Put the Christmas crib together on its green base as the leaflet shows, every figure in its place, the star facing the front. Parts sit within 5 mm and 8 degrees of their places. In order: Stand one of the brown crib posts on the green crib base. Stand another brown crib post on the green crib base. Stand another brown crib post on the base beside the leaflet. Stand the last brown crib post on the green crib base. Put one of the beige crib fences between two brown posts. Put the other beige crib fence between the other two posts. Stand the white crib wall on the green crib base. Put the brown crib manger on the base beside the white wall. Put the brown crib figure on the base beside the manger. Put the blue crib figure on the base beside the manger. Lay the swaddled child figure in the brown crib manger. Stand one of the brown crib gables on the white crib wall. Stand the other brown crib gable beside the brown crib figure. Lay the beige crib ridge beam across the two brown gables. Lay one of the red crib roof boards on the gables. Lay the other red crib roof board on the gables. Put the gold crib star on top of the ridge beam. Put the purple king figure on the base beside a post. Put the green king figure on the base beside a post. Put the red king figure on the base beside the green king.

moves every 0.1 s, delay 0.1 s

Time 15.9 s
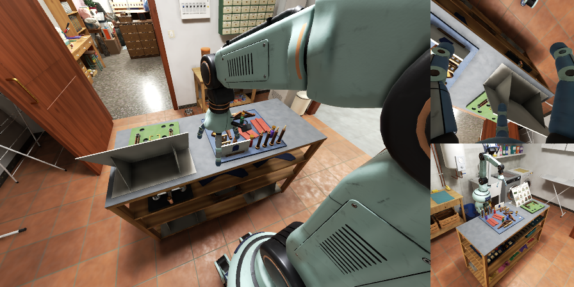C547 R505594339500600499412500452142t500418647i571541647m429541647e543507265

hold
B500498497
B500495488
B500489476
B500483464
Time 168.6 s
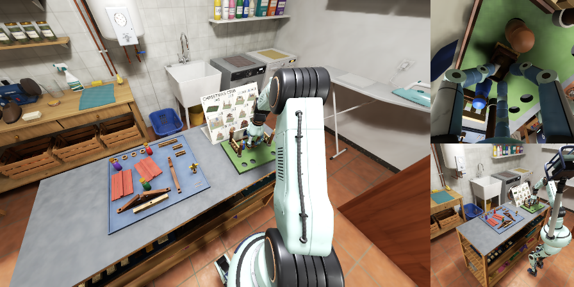C547 R557655398499600500539500408027t500479647i518511647m482511647e549540330

R501501497
R501501497
R501497500m499501500
R499492503
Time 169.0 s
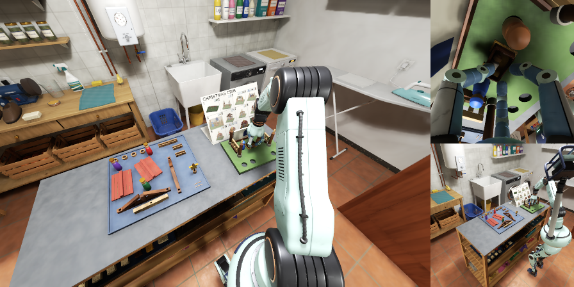C547 R557655397499600500539500408026t500479647i518511646m482510647e549539329

R498489504
R498489504
R499493503
hold
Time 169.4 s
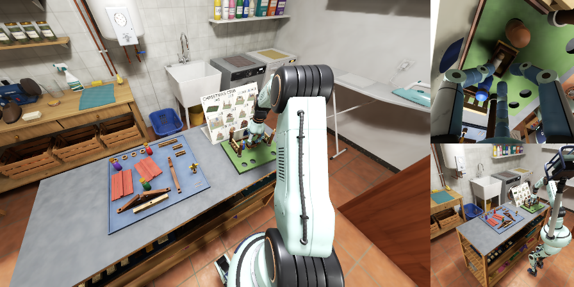C547 R557650399499600500539500408027t500479647i518511646m481511647e549538328

hold
R500505500
R500509499
R500507499499499499500
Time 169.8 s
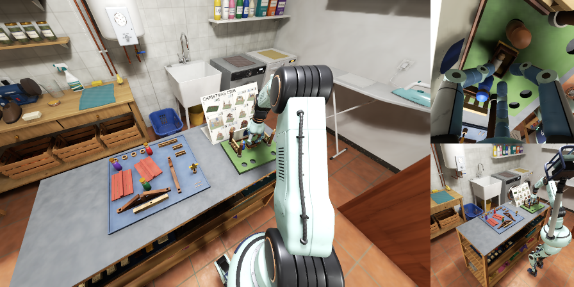C547 R557651399499600500539500408027t500479647i518511646m481511647e549538329

R500502500
R500500500500500500500
hold
hold
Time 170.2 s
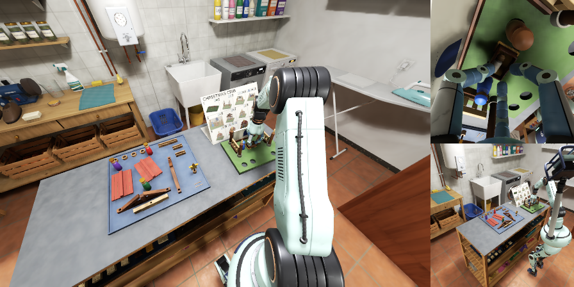C547 R557653399500600499539499408027t500479647i518511646m481511647e548539329

R500503500
R500506500
R501505500
R501503499501500500500
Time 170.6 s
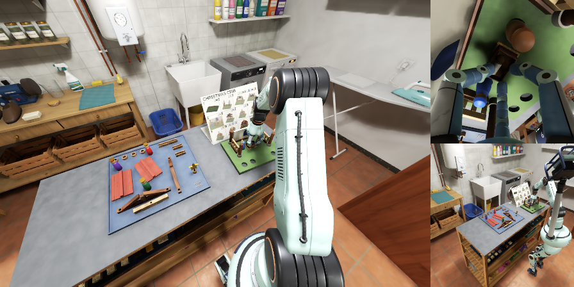C547 R557654399500600499539499408027t500479647i518511646m481511647e549540330

R501502497
R501501497
R502501497
R502500497
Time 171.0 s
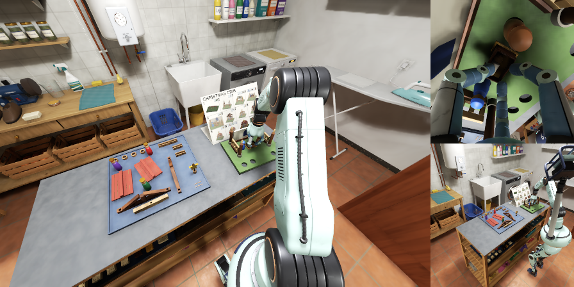C547 R557655398500600500539500408027t500479647i518511646m481510646e549540330

R500496500m500501500
R499492503
R498489504
R498489504
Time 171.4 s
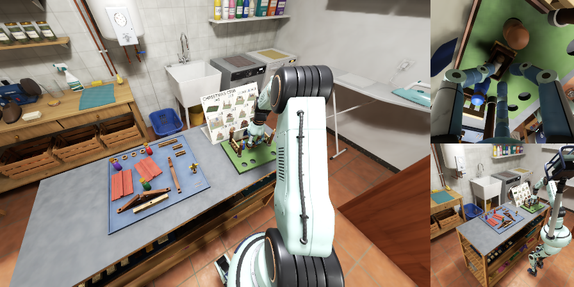C547 R557652398500600500539500408027t500479647i518511646m481511646e549539329

R499493503
hold
R500500500
hold
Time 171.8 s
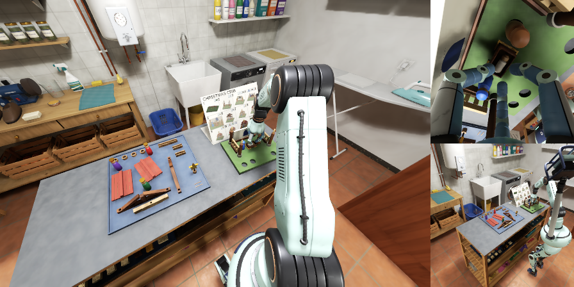C547 R557650399500600500539500408027t500479647i518511646m481511646e548538328

R500498500t500496500i503502500m497502500
R500488500
R500475500
R499460500
R494453498500498500500
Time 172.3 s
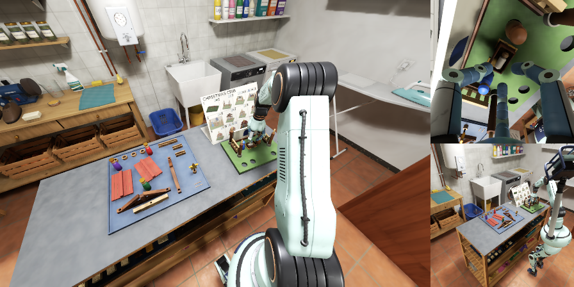C547 R557646399500600500539500408033t500475647i521512646m479512646e548536326

R476464494499491500500
R456480490499483500500
R444495488499478500500
R441503487500477500500
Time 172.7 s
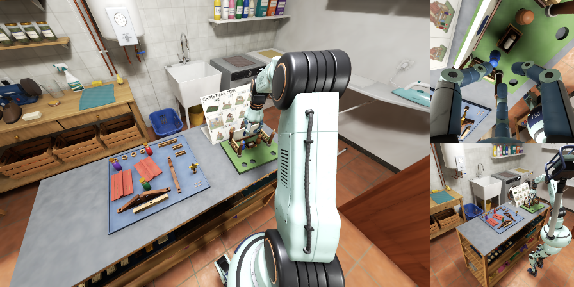C547 R547629396500600500551500414034t500475647i521512646m478513646e544529319

R441506486500477501500
R441506486499477501500
R441506486499477500500
R442506485500477500500
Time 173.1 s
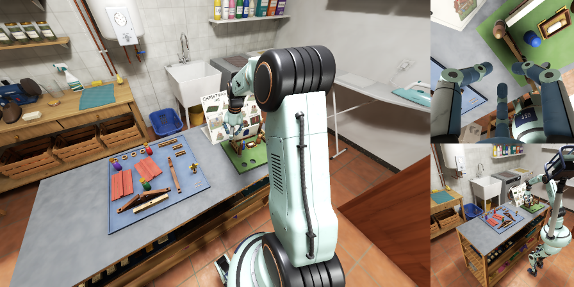C547 R521631390500600500578499437034t500475647i521512646m478513646e534528315

R443506482500477501500
R444506478499477501500
R447506474499477501500
R448506471500477501500
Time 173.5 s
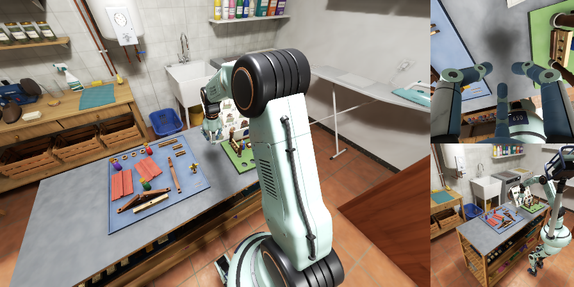C547 R496634382501600499595499468034t500475647i521512646m478513646e524528313

R448506469500477501500
R450506469500478501500
R450506468499477501500
R450506468499477501500
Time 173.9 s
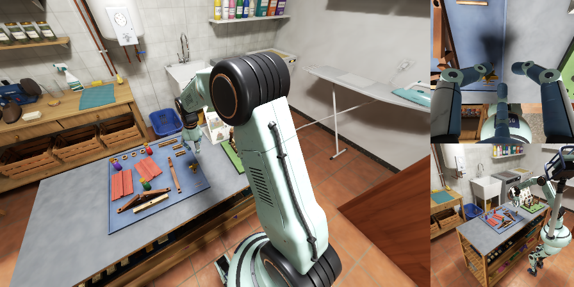C547 R473637369501600500600499503034t500475647i521512646m478513646e515528308

R450506468500478501500
R455508472500480501500
R469513480499486500500
R484518490499493500500
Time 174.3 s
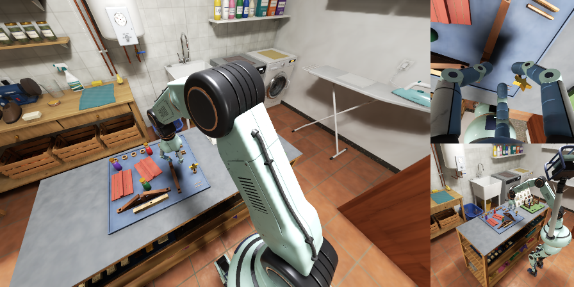C547 R452639355501600500594500535034t500475647i521512646m478513646e505531305

R494513497500497501500
hold
hold
hold
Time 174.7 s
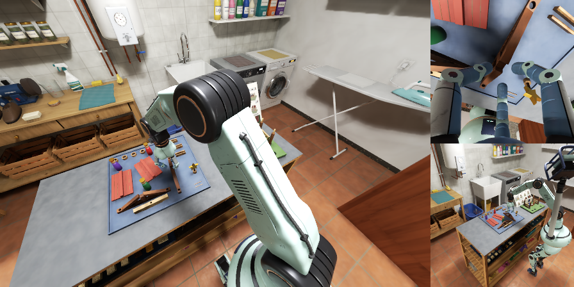C547 R448645352501600499591500542034t500475647i521512646m478513646e501534305

R501514501
R501528501
R501532501
R501528500
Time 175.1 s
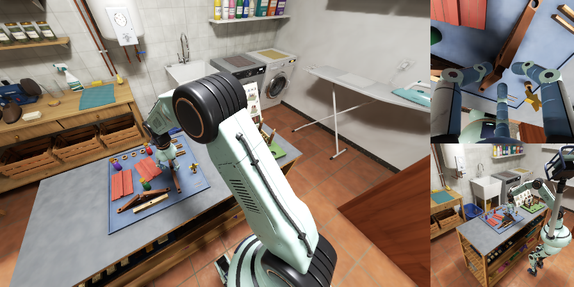C547 R448650353501600499591500542034t500475647i521512646m478513646e499536307

R501517500
R500505500
hold
hold
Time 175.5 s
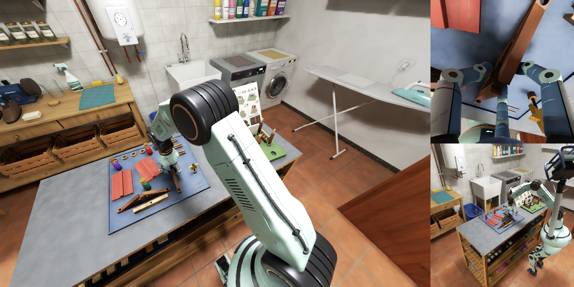C547 R448658353501600499591500542034t500475647i521513646m478513646e497540309

hold
Rt500506500i495497500m505497500
Rt500512500i490494500m510494500
Rt500509500i493496500m508495500
Rt500505498i494496497m506496497
Rt500509495i488493493m511493494
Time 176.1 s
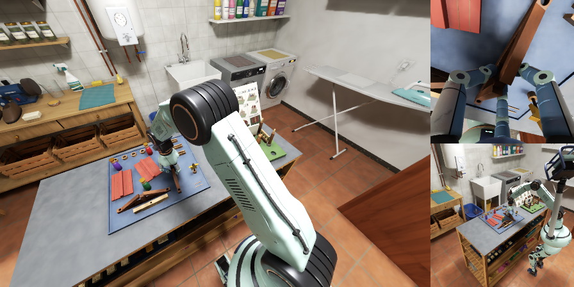C547 R448658353500600499591500542020t500483647i515509647m484509647e497540309

Rt500515492i482489489m516490490
R500499500t500510495i489493494m511494494
R500492500
R500485500
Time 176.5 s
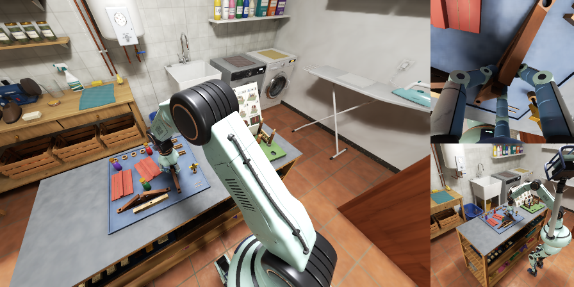C547 R448658353501600499591500542015t500484646i513508646m487508646e497540309

R500480500
R500480500t500510495i489492494
R500488500t500512494i487491492m513492493
Rt500513493i485490491m515491491
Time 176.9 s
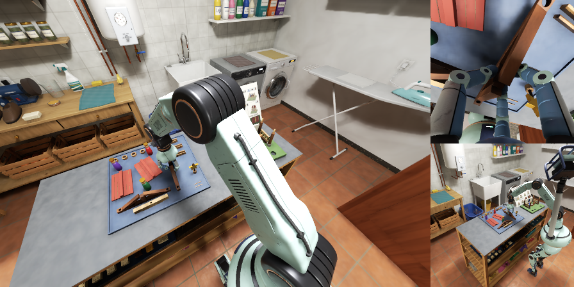C547 R448651353500600499591500542016t500484646i513508646m487508646e500536307

R500499500t500514493i484489490
hold
R500500500
hold
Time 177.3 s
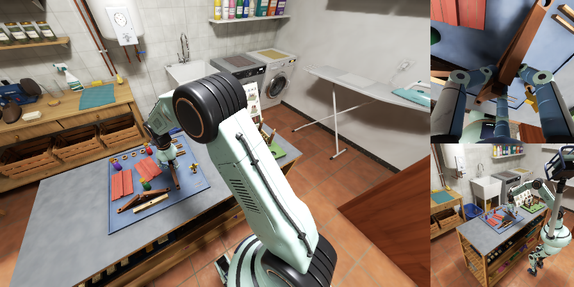C547 R448649353500600499591500542015t500484646i513508646m487508645e500536306

hold
R499500500
hold
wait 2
R500486500
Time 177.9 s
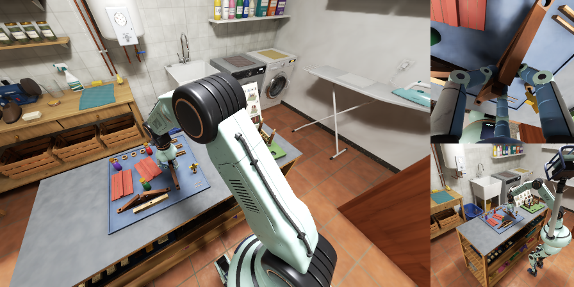C547 R448649353501600499591500542015t500484646i513508646m487508645e500536307

R501470500
R506457503500498501500
R513451508500495500500
R527459517500488500500
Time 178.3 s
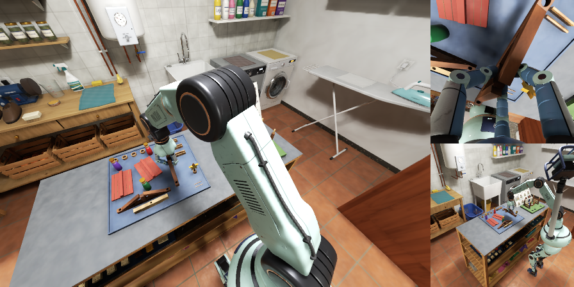C547 R448641353500600499591500542015t500484646i513508646m487508645e504531303

R540471526499482500500
R548482530499479500500
R550488532500478499500
R551490532500478499500i485488490m515490491
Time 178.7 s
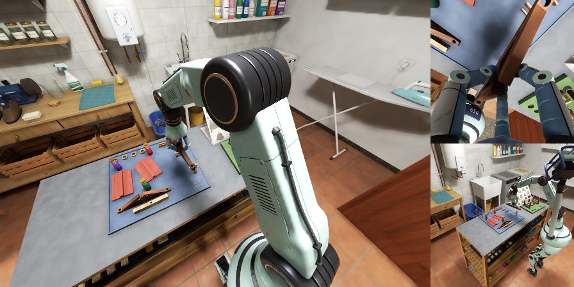C547 R464624363499600499577502563015t500484646i513508646m487508645e514525303

R551490532500478500500
R551491532500478500500
R551492532500477499500
R551491533500477499500
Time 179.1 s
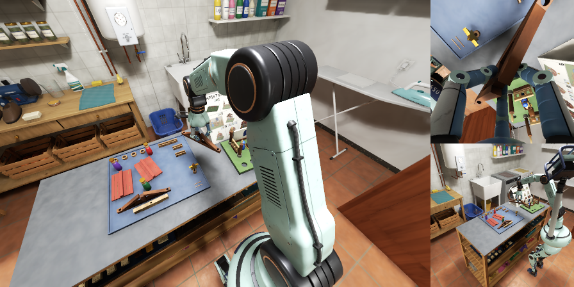C547 R487620377499600498552502585015t500484646i514507646m487508645e523524307

R552491533500477499500
R551491532500477500500
R550491531500478500500
R551491531500478500500
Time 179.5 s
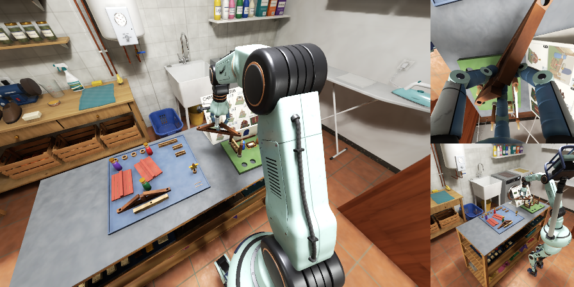C547 R507616390499600498524502597015t500484646i514507646m487507645e530527313

R551491532500477499500
R551491532500478499500
R550492532500478500500
R548499530500479500500
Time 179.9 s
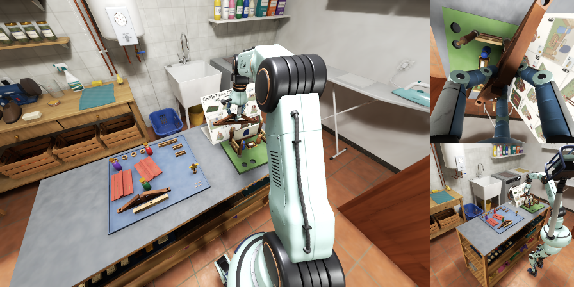C547 R532612406500600497486503599015t500484646i514507646m487507645e539533323

R543507527500481500500
R527517517500488500500
R510523507
R501516501501499499500
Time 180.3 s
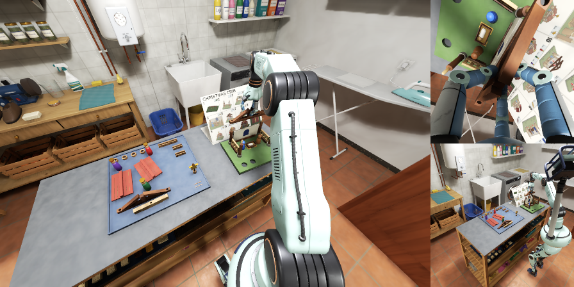C547 R549614416499600496461503592015t500484646i514507646m487507645e546543332

Rm514490491
hold
hold
hold
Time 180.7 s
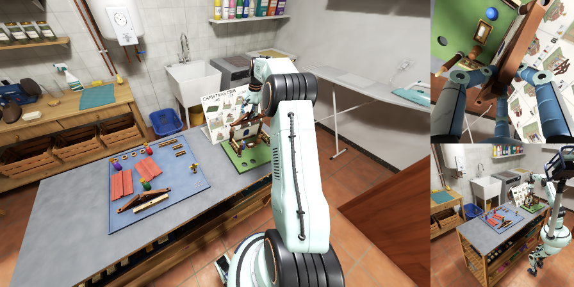C547 R549618417500600497460503592015t500484646i514507646m487507645e546544333

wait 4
R500501500
R500503500
R500505500
R500505500
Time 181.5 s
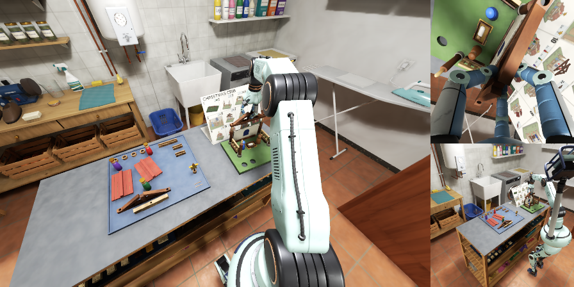C547 R549619417500600497460503592015t500484646i514507646m487507645e546544333

R500505500
R500506500
R500506500
R500505500
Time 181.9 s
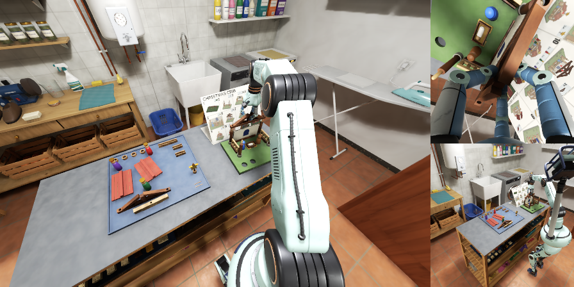C547 R549621417500600497460503592015t500484646i514507646m487507645e546545334

R500505500
R500506500t501515492i485488490m513490492
R500506499
R500505499
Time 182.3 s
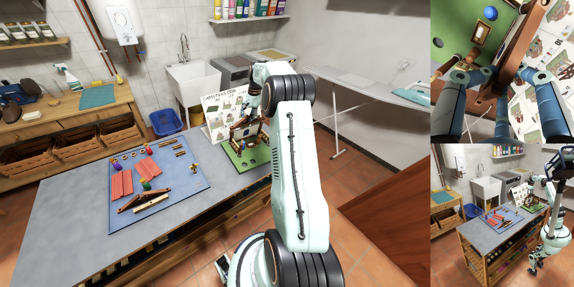C547 R549624417500600497460503592015t500484646i514507646m487507645e546545334

R500505500
R500506500
R500506500
R500505500
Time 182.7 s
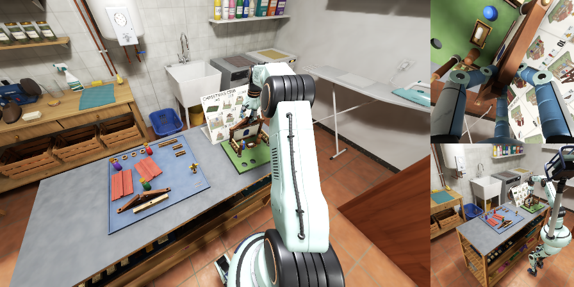C547 R550626417500600497460503592015t500484646i514507646m487507645e546545334

R500505500
R500504500
hold
hold
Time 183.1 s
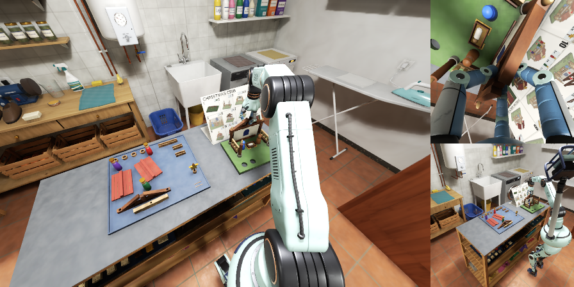C547 R550629417500600497460503592015t500484646i514507646m487507645e546546335

Rt500510495i490492494m509493495
Rt500502499i498498499m502498499
Rt500499500i501501500m499501500
Rt500497500i503502500m497502500
Rt500494500i506503500m494503500
Rt500493500i507504500m493504500
Rt500495500i505503501m495503501
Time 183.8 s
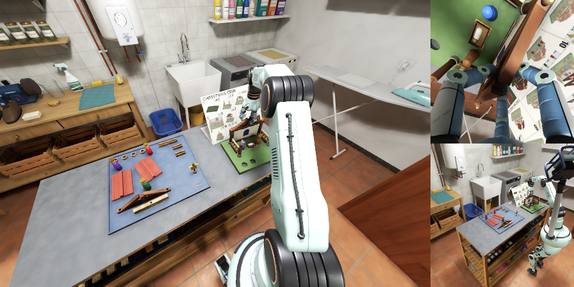C547 R550629417500600497460503592023t500480646i517509646m484509646e546546335

hold
R500497500
R500486500
R499471499
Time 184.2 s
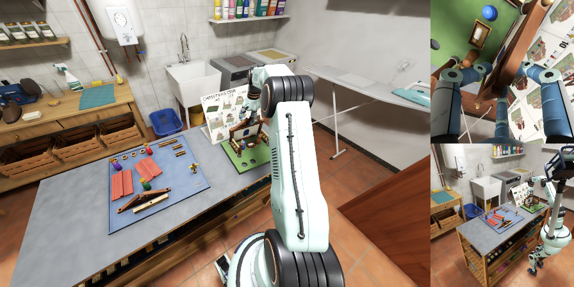C547 R550629417500600497460503592034t500475646i522512647m479512646e546546334

R498457499
R493454494
R476472482499500500500
R460491471498500500500
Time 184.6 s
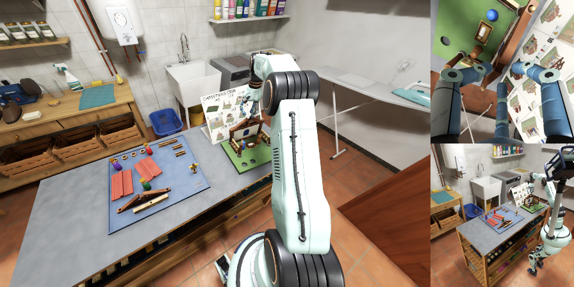C547 R548612416500600497460503592034t500475646i522512647m479512647e546541331

R453504465
R453511464
R454513464498499500500
R453513464
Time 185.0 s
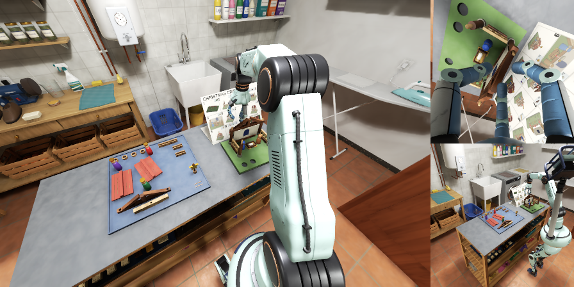C547 R529612402501600496460504592034t500475646i522512647m479512647e538531320

R453513465498500500500
R452513464498500500500
R452513463498499500500
R453513464
